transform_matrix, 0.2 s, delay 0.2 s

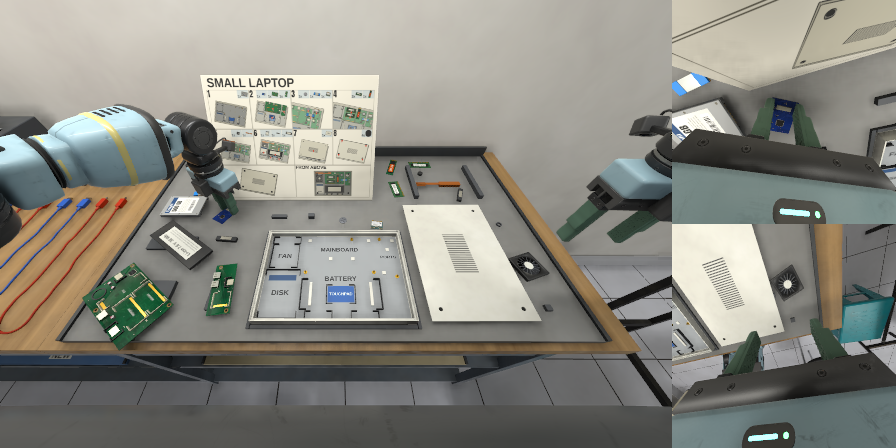R 429 -404 183, 0 -1 -100, -3 -100 1, 70. L 638 286 25, 0 0 -100, -49 -87 1, 27. Base. Head 0 50. Camera 202 0 474, 64 0 -77, 0 -100 0
right matrix: 0.999 -0.033 -0.005 0.429 -0.033 -0.999 -0.006 -0.404 -0.004 0.006 -1.000 0.183; gripper: 0.070
left matrix: 0.870 -0.494 -0.002 0.638 -0.494 -0.870 -0.005 0.286 0.001 0.005 -1.000 0.025; gripper: 0.027
base: 0.000 0.000 0.000
head: 0.001 0.872

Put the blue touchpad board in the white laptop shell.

right matrix: 0.999 -0.033 -0.005 0.429 -0.033 -0.999 -0.006 -0.404 -0.005 0.006 -1.000 0.183
left matrix: 0.870 -0.494 -0.002 0.638 -0.494 -0.870 -0.002 0.286 0.000 0.002 -1.000 0.019; gripper: 0.025
